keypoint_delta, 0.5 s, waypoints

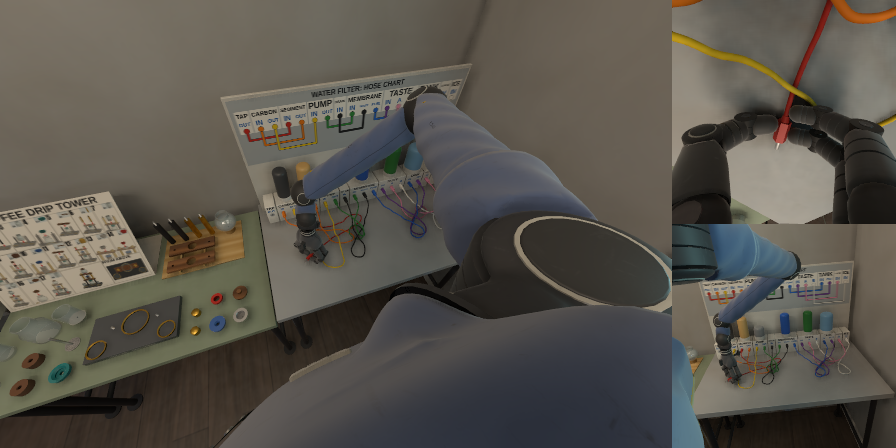R -111 900 524, -2 100 -2, 88 0 -47, 11, tips 0 -19 159, 15 15 161, -15 15 160. Base. Head -34 52. Camera 904, 0 79 62, 100 0 0

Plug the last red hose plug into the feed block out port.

R500503500504500499496500503t500500499i500496499m500500499 B500500500
